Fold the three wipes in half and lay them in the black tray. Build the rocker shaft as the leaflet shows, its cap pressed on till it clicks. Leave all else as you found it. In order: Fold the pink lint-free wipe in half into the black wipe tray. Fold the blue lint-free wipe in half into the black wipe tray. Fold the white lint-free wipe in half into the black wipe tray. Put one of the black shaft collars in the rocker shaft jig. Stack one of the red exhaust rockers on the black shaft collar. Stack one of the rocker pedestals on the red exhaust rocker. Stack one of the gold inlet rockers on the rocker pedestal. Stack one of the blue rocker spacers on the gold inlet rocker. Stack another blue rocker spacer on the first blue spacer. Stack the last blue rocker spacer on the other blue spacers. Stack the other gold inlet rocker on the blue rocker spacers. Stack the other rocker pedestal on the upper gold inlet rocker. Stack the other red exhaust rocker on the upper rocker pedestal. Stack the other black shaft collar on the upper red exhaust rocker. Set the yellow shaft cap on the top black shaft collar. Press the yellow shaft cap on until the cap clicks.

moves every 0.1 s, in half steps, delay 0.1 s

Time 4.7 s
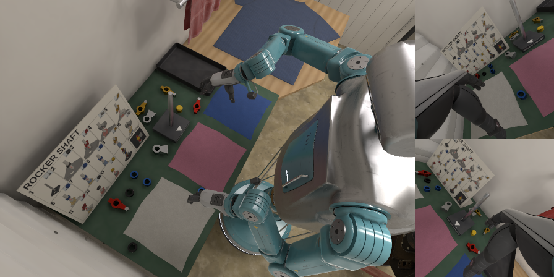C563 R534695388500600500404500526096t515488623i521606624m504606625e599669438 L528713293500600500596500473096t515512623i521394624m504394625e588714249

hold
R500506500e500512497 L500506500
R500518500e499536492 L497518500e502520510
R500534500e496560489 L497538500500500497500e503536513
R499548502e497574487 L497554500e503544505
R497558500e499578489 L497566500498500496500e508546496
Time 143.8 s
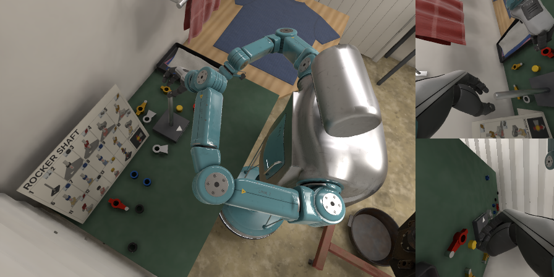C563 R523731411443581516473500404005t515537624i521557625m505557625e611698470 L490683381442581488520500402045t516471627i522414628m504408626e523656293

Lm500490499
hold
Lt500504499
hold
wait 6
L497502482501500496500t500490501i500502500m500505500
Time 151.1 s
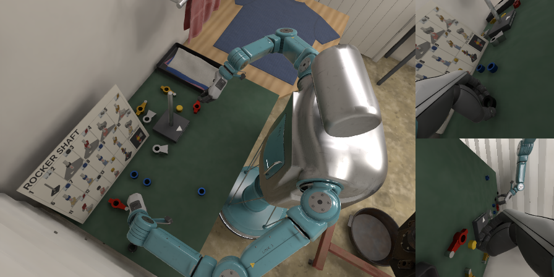C563 R523732411443581516473500404005t515537624i521557625m505557625e611698470 L466751294495600498545500411025t515474624i521433625m504435625e539691240

L500476500502500501500
L502468501502504501500
L502462507503506500500
L505452517501508498500e492476501
L510444529500510500500
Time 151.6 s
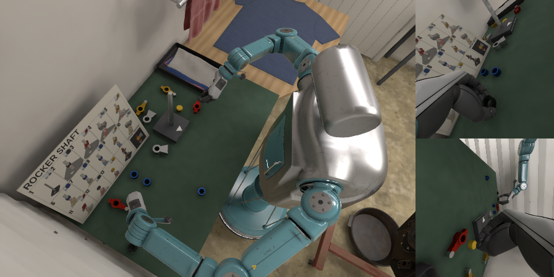C563 R523731411443581516473500404005t515537624i521557625m505557625e611698470 L466744295495600499543502410025t515474624i521433625m504435625e539688239

L513436541500512500500
L515432551500512500500
L518426561500512500500t501488497
L521424569500512500500t501487496i500510497m500505498
L523422573500512500500t501485496
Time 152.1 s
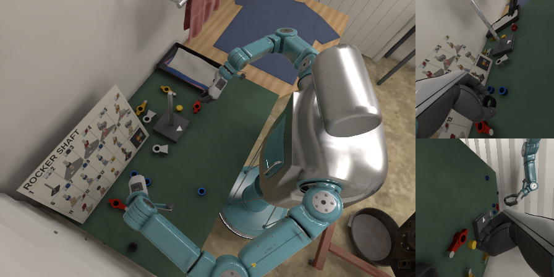C563 R523732411443581516473500404005t515537624i521557625m505557625e611698470 L470727306495600500533501406025t515474624i521433625m504435625e536682241

L522424574500512500500i500511497e472464534
L520430573501512498500t501484496
L520434573501512498500
L522440572500512500500
L520446570500512500500
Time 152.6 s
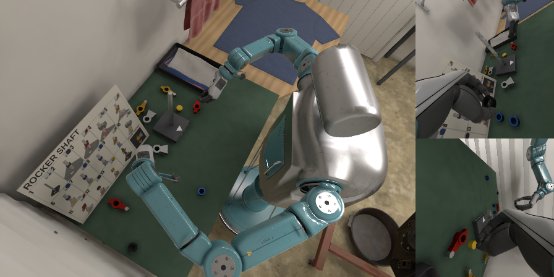C563 R523732411443581516473500404005t515537624i521557625m505557625e611698470 L476708325495600500523502403025t515474624i522434625m504435625e529674251

L520448573500512500500
L519448578500514500500
L520450583500512500500
L519452585500512500500e485464573
L520456583500512500500e489464574
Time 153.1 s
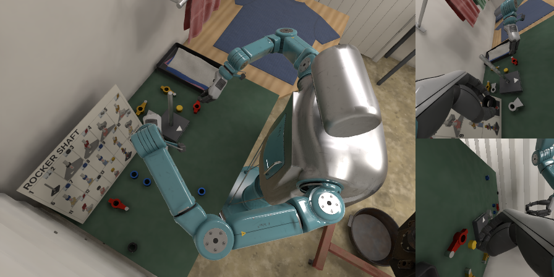C563 R523731411443581516473500404005t515537624i521557625m505557625e611698470 L481694345495600501512501401025t515474624i522434625m504435625e523667266

L521458582502512501500e493470572
L519468578502512501500e497476570
L518476574500512500500
L517486565500510500500
L516492559502508501500
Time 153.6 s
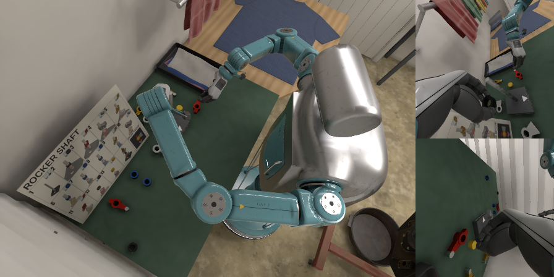C563 R523732411443581516473500404005t515537624i521557625m505557625e611698470 L486684366495600501500501400025t515474624i522434625m504435625e522659285

L514498553502506501500
L513500547
L511500540500504500500
L508500535
L505500525
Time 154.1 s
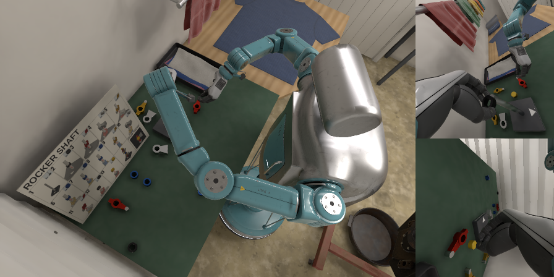C563 R523732411443581516473500404005t515537624i521557625m505557625e611698470 L490684380495600501495501400025t515474624i522434625m504435625e524658298

L505500517
L502500507
L500500503
L500500500500502500500
hold
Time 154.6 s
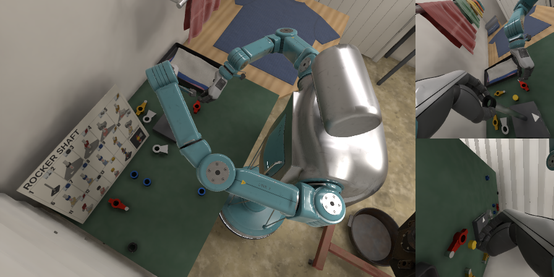C563 R523731411443581516473500404005t515537624i521557625m505557625e611698470 L491684384495600502495501400025t515474624i522434625m504435625e525657302

hold
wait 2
L500504500
L500506500501500498500
L500508500
L500510500
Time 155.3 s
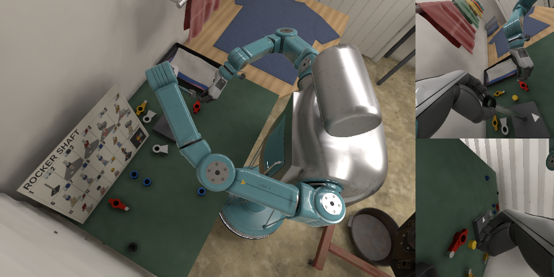C563 R523732411443581516473500404005t515537624i521557625m505557625e611698470 L491684384495600502494502400025t515474624i522434625m504435625e524658302

L500510500
L500510500
L500512500
L500514500
L500516500t502485496i499511497m501505498
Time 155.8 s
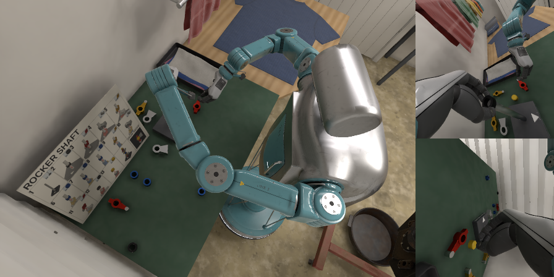C563 R523732411443581516473500404005t515537624i521557625m505557625e611698470 L491687384496600502494502400025t515474624i522434625m504435625e524660301

L500522500
L500528500
L500532500e498512490
L500532500
L500534500
